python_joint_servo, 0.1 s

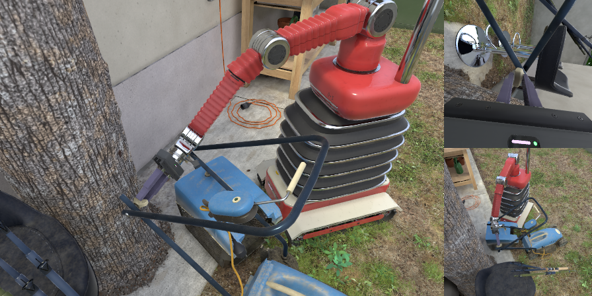R joints -6 92 47 -52 -37 -53, 909 230 587, 74 56 -37, 32 18 93, 23. Camera 805 917 1348, -19 -74 -65, -96 26 -2
arm.servo_j([-0.111, 1.606, 0.821, -0.916, -0.642, -0.924])
arm.gripper.move(0.023)

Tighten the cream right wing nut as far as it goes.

arm.servo_j([-0.114, 1.595, 0.826, -0.940, -0.620, -0.710])
arm.gripper.move(0.011)
